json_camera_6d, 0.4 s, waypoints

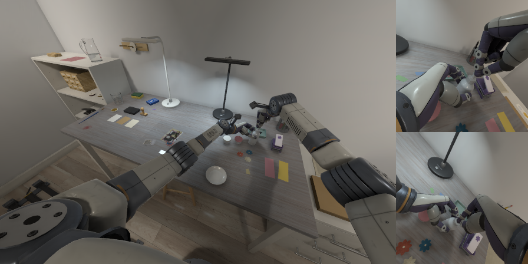R 331 -34 725, 0 76 66, 14 -65 75, 0, tips 8 44 122, 18 43 122, 6 44 74, -10 40 66, -21 39 59. L 329 17 773, 81 58 5, -39 61 -69, 32, tips 20 -23 124, 25 -72 126, 6 -70 125, -10 -43 56, -22 -42 51. Base. Camera 586, 0 -75 -66
{"right": {"position": [0.331, -0.034, 0.725], "rotation": [-0.990, -0.092, 0.106, 0.141, -0.649, 0.748], "gripper": 0.000, "thumb": [0.008, 0.044, 0.122], "index": [0.018, 0.043, 0.122], "middle": [0.006, 0.044, 0.074], "ring": [-0.010, 0.040, 0.066], "little": [-0.021, 0.039, 0.059]}, "left": {"position": [0.329, 0.017, 0.773], "rotation": [0.431, -0.546, -0.718, -0.390, 0.605, -0.694], "gripper": 0.032, "thumb": [0.020, -0.023, 0.124], "index": [0.025, -0.072, 0.126], "middle": [0.006, -0.070, 0.125], "ring": [-0.010, -0.043, 0.056], "little": [-0.022, -0.042, 0.051]}, "base": [0.000, 0.000, 0.000]}

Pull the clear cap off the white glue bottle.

{"right": {"position": [0.332, -0.034, 0.726], "rotation": [-0.990, -0.092, 0.108, 0.142, -0.647, 0.749], "gripper": 0.000, "thumb": [0.014, 0.044, 0.122], "index": [0.018, 0.049, 0.124], "middle": [0.006, 0.044, 0.070], "ring": [-0.010, 0.040, 0.061], "little": [-0.020, 0.040, 0.055]}, "left": {"position": [0.329, 0.017, 0.775], "rotation": [0.434, -0.545, -0.717, -0.390, 0.604, -0.695], "gripper": 0.018, "thumb": [0.015, -0.062, 0.108], "index": [0.022, -0.048, 0.118], "middle": [0.005, -0.050, 0.117], "ring": [-0.010, -0.044, 0.055], "little": [-0.021, -0.041, 0.052]}, "base": [0.000, 0.000, 0.000]}
